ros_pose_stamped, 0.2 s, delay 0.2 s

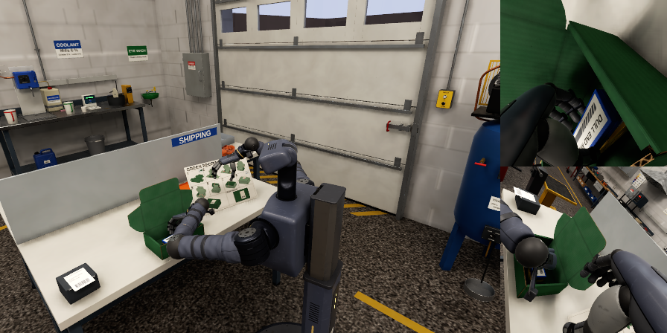R 482 -178 1107, 20 17 -97, 74 62 26, 67, tips 15 6 124, 22 88 126, 4 87 126, -12 88 122, -27 90 109. L 629 40 842, 12 53 -84, -97 23 0, 46, tips 14 -18 124, 21 -80 125, 4 -77 125, -13 -69 121, -27 -75 109. Base. Camera -371 929 1739, 49 -78 -38, -85 -52 -2
right_pose: {position: {x: 0.4823, y: -0.1776, z: 1.1066}, orientation: {x: 0.419, y: 0.898, z: 0.120, w: 0.054}}
right_gripper: {position: 0.0672}
right_thumb: {thumb_x: 0.0148, thumb_y: 0.0056, thumb_z: 0.1243}
right_index: {index_x: 0.0215, index_y: 0.0880, index_z: 0.1258}
right_middle: {middle_x: 0.0040, middle_y: 0.0875, middle_z: 0.1255}
right_ring: {ring_x: -0.0121, ring_y: 0.0884, ring_z: 0.1218}
right_little: {little_x: -0.0272, little_y: 0.0898, little_z: 0.1086}
left_pose: {position: {x: 0.6286, y: 0.0404, z: 0.8416}, orientation: {x: -0.597, y: 0.751, z: 0.175, w: 0.220}}
left_gripper: {position: 0.0458}
left_thumb: {thumb_x: 0.0141, thumb_y: -0.0179, thumb_z: 0.1242}
left_index: {index_x: 0.0208, index_y: -0.0803, index_z: 0.1251}
left_middle: {middle_x: 0.0036, middle_y: -0.0772, middle_z: 0.1252}
left_ring: {ring_x: -0.0126, ring_y: -0.0694, ring_z: 0.1206}
left_little: {little_x: -0.0273, little_y: -0.0746, little_z: 0.1089}
base: {forward: 0.0000, left: 0.0000, turn_left: 0.000}

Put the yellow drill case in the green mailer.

right_pose: {position: {x: 0.4822, y: -0.1777, z: 1.1065}, orientation: {x: 0.419, y: 0.898, z: 0.120, w: 0.054}}
right_gripper: {position: 0.0667}
right_thumb: {thumb_x: 0.0148, thumb_y: 0.0054, thumb_z: 0.1243}
right_index: {index_x: 0.0216, index_y: 0.0878, index_z: 0.1258}
right_middle: {middle_x: 0.0040, middle_y: 0.0873, middle_z: 0.1255}
right_ring: {ring_x: -0.0120, ring_y: 0.0883, ring_z: 0.1218}
left_pose: {position: {x: 0.6289, y: 0.0403, z: 0.8414}, orientation: {x: -0.597, y: 0.751, z: 0.175, w: 0.220}}
left_gripper: {position: 0.0470}
left_thumb: {thumb_x: 0.0141, thumb_y: -0.0161, thumb_z: 0.1243}
left_index: {index_x: 0.0209, index_y: -0.0821, index_z: 0.1251}
left_middle: {middle_x: 0.0035, middle_y: -0.0788, middle_z: 0.1253}
left_ring: {ring_x: -0.0126, ring_y: -0.0709, ring_z: 0.1206}
left_little: {little_x: -0.0273, little_y: -0.0766, little_z: 0.1089}
